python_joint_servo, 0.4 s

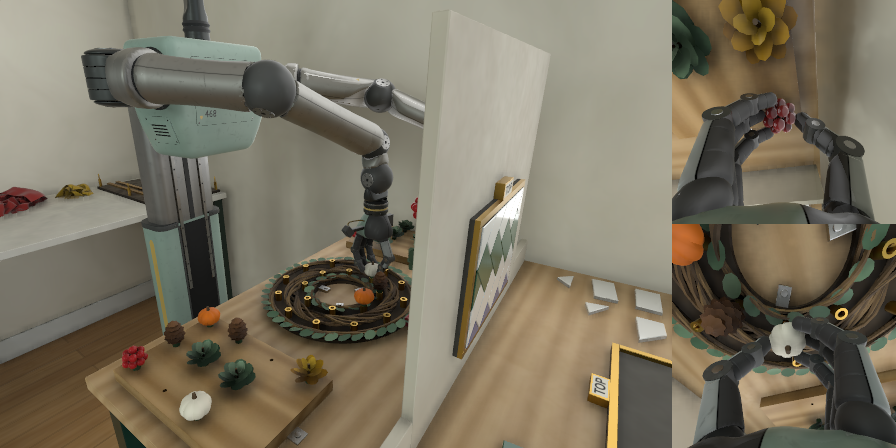R joints 89 -9 -118 67 -63 9 8, 528 79 38, 0 0 -100, -94 34 0, 36, tips 0 -23 144, 23 18 144, 0 31 147, -23 18 144. L joints 85 32 -120 41 -64 21 -5, 652 430 36, 1 -1 -100, 34 94 0, 33, tips 0 21 143, 23 -17 144, 0 -30 147, -23 -18 145. Torso joints 816. Base. Camera 894 -709 470, -49 80 -34, 85 52 0
right.servo_j([1.554, -0.151, -2.062, 1.171, -1.105, 0.163, 0.148])
right.gripper.move(0.036)
right.move_thumb(0.000, -0.023, 0.144)
right.move_index(0.023, 0.018, 0.144)
right.move_middle(0.000, 0.031, 0.147)
right.move_ring(-0.023, 0.018, 0.144)
left.servo_j([1.486, 0.561, -2.088, 0.713, -1.115, 0.367, -0.088])
left.gripper.move(0.033)
left.move_thumb(0.000, 0.021, 0.143)
left.move_index(0.023, -0.017, 0.144)
left.move_middle(0.000, -0.030, 0.147)
left.move_ring(-0.023, -0.018, 0.145)
torso.move(0.816)
base.move(0.000, 0.000, 0.000)

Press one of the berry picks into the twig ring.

right.servo_j([1.564, -0.147, -2.053, 1.194, -1.115, 0.155, 0.161])
right.gripper.move(0.021)
right.move_thumb(0.000, 0.004, 0.132)
right.move_index(0.023, 0.010, 0.142)
right.move_middle(0.000, 0.009, 0.142)
right.move_ring(-0.023, 0.009, 0.142)
left.servo_j([1.491, 0.571, -2.082, 0.730, -1.117, 0.357, -0.084])
left.gripper.move(0.018)
left.move_thumb(0.000, -0.003, 0.133)
left.move_index(0.023, -0.008, 0.142)
left.move_middle(0.000, -0.001, 0.138)
left.move_ring(-0.023, -0.007, 0.142)
